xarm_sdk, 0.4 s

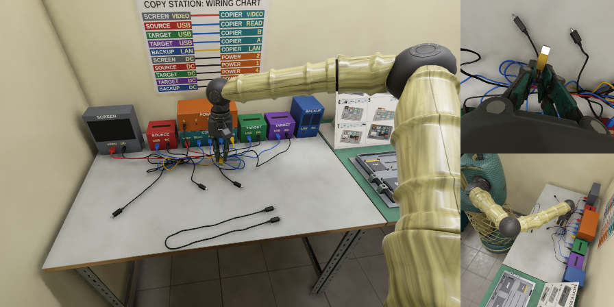R 737 -194 882, -10 3 -99, 33 94 0, 14. Base. Head -18 40. Camera 131 -27 1412, 73 -24 -64, -31 -95 0
arm.set_servo_cartesian([737.4, -194.1, 881.9, -179.9, -5.8, 160.7])
arm.set_gripper_position(107)
base.move(0.0, 0.0, 0.0)
head.move(-18.3, 40.0)

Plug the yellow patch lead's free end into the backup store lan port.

arm.set_servo_cartesian([736.7, -288.2, 882.4, -179.6, -5.6, 119.9])
arm.set_gripper_position(82)
base.move(-0.1, 0.0, 0.0)
